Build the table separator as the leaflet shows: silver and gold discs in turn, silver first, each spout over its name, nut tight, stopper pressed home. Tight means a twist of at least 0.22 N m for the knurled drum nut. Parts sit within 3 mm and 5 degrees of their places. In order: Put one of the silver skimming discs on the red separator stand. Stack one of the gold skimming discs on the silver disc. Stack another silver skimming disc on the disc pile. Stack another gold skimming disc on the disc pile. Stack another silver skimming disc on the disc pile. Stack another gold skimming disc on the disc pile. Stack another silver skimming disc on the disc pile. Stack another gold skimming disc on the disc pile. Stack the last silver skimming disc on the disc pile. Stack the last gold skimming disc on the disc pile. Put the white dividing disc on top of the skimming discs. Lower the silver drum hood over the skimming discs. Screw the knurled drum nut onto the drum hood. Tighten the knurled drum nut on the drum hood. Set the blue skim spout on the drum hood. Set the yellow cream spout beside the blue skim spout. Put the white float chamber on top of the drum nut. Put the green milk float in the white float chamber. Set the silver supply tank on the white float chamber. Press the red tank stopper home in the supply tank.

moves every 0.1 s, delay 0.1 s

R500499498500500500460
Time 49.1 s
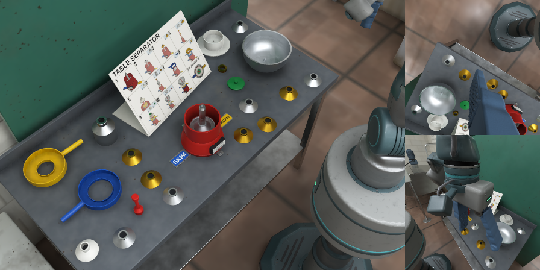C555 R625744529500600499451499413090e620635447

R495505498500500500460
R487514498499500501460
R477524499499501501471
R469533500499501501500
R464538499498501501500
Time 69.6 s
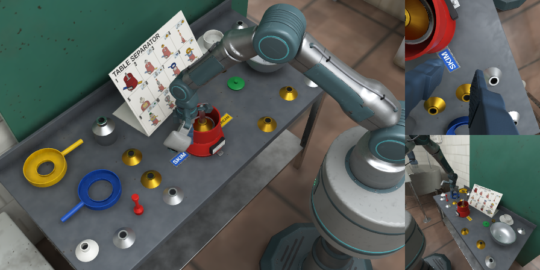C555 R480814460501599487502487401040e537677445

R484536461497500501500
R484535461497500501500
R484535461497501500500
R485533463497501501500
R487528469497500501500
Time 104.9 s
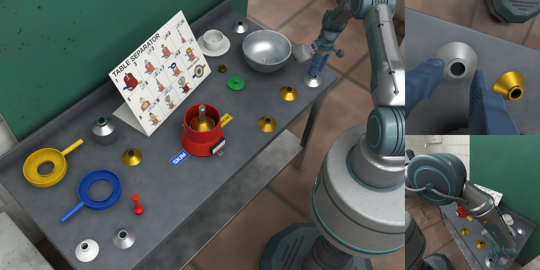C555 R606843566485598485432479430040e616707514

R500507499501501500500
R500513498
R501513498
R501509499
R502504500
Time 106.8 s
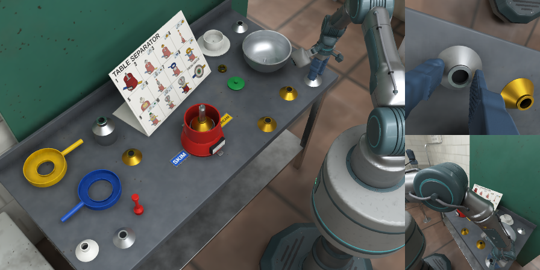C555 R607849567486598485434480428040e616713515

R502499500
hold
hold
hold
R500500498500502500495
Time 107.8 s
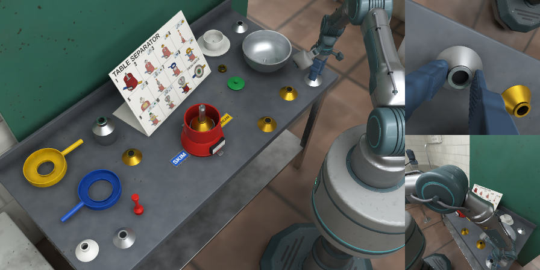C555 R608850567488598484440479423035e616714516

R500500498
hold
R500498497
R500495497500499501496
R497488497
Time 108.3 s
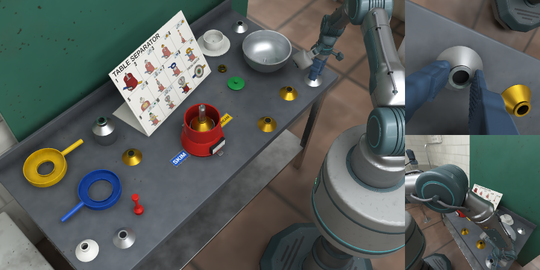C555 R608850567488598484439479423032e616714516

R492480494500500500500
R482475487
R470474479
R463475474
R460476473
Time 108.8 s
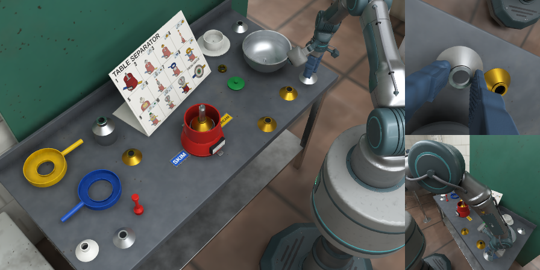C555 R598839560488598484439480423032e611703513

R460476473
R460475473
R460475472
R459476472
R459476472
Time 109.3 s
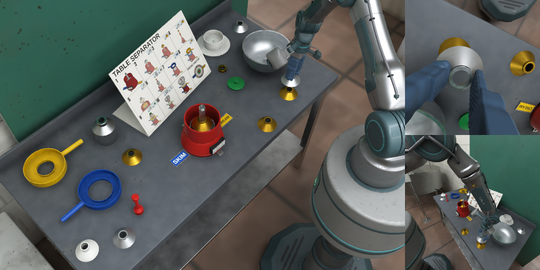C555 R576827546488598484439480423032e597687504

R460476473
R460476472
R460476472
R460476472
R460476472
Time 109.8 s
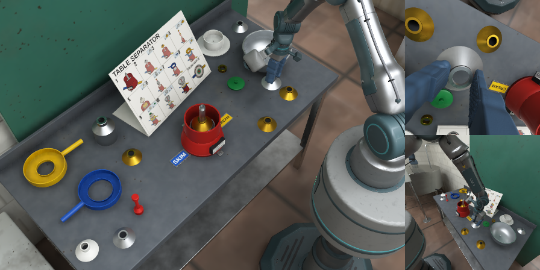C555 R554815532488598484439480423032e585675493

R460477472
R459477472
R459477472
R460477471
R460477471
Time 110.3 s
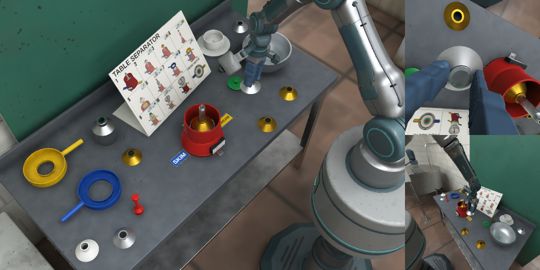C555 R532803518488598484439480423032e574666480

R459479471
R458481471
R458484471
R457487471
R456492471
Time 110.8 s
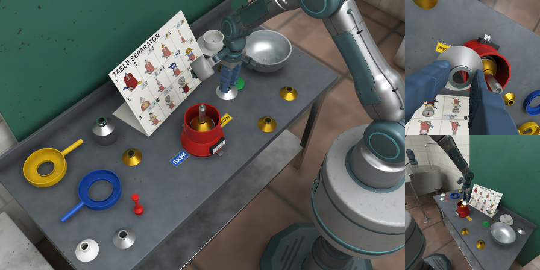C555 R509793503488598484439480423032e565662468

R457500472
R462510476
R473518483
R486523491
R497519497
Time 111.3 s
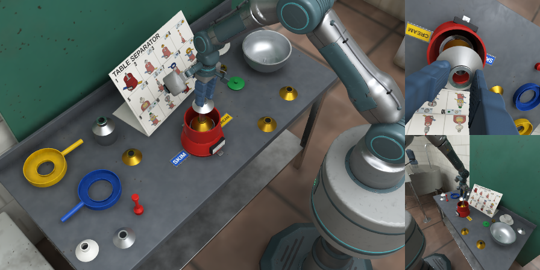C555 R490798491489598484439480423032e553667461

R501509499
R502500500500500501500
hold
hold
R501503500
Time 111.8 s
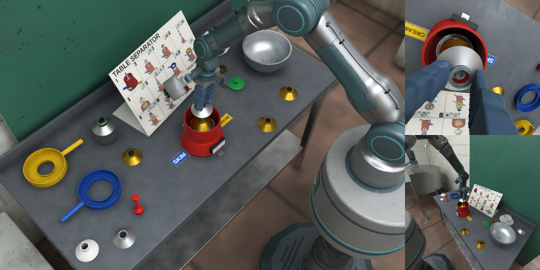C555 R490802491487598484440479423032e551670462

R502507500501500499500
R502511500
R501513499501500500500
R501519499502500499500
R501524499504500498500
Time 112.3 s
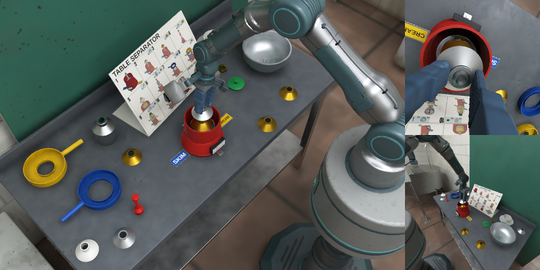C555 R490808491488598485439481423032e550673463

R500526499505500497500
R501524499506500496500
R501518499505500497500
R501512499503500498510
R501505499501500499508
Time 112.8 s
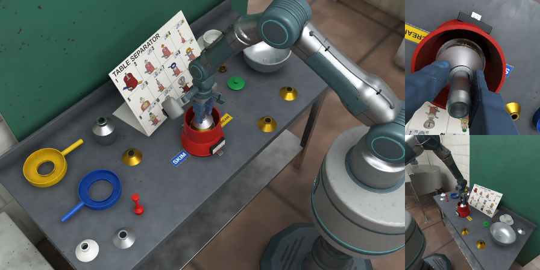C555 R490820491494600493439491422032e543681463

hold
hold
hold
R501499500
hold
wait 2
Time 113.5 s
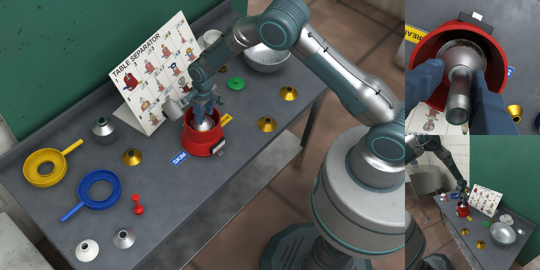C555 R490822491495600493439492422040e542682463

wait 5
R501499500
hold
hold
hold
R500487498
R499473497
R499458496
R502452498
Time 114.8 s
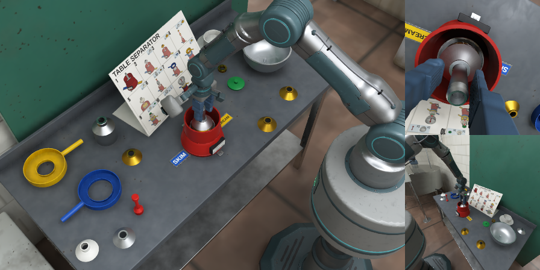C555 R490814491495600493439492422040e544679462

R511454505
R523464513
R534485521499500501500
R541506525498499501500
R543517527498498501500
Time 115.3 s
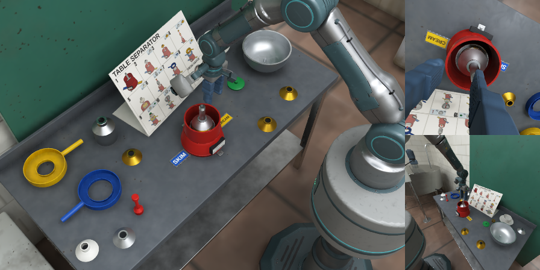C555 R500798497494600493439490421040e555665460

R543519527
R543520526499499501500
R542521525499499501500
R542522526499499500500
R542522526499499500500
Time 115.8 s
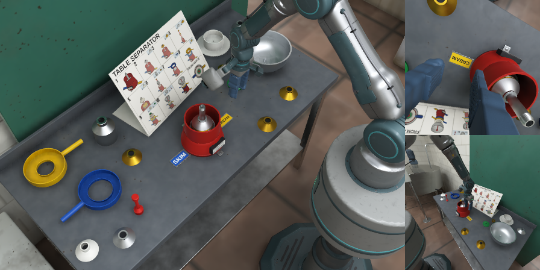C555 R523810511491599489441486420040e564668474

R541522526499498501500
R541522525
R541522524500499500500
R541522524499499500500
R541522525499499500500
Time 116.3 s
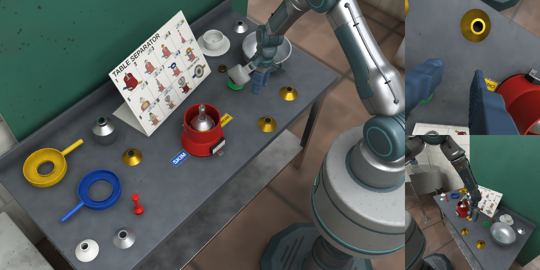C555 R545822526490599487444483419040e574676489

R541523525499499500500
R541523524500499501500
R541523524500499501500
R540522525
R538521523499499500500
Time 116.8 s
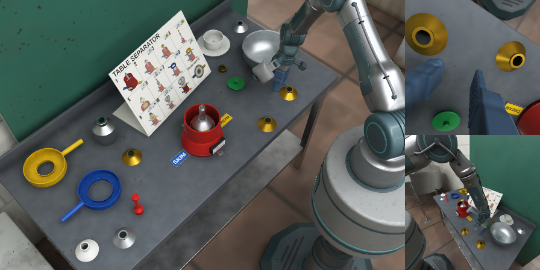C555 R567835540488598484446480418040e587689502

R532518519
R525513514
R513506506
hold
R500499499
